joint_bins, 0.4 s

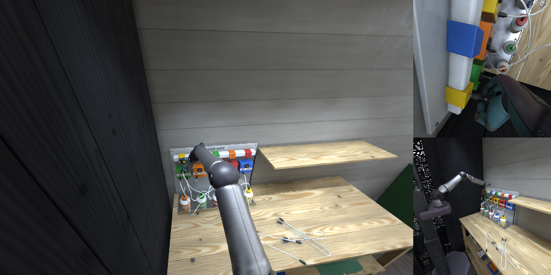R joints -7 61 3 47 31 47 106, 805 222 401, 47 83 -29, 0 -33 -94, 8, tips 18 31 107, 18 64 108, 6 43 75, -10 40 66, -21 39 59. Torso joints 917. Base. Camera 35 143 1011, 87 -11 -47, -13 -99 0

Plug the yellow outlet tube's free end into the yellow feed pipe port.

129 126 128 131 128 127 127 16 128 128 128 128 128 128 128 128 128 128 128 128 128 128 128 128 128 128 128
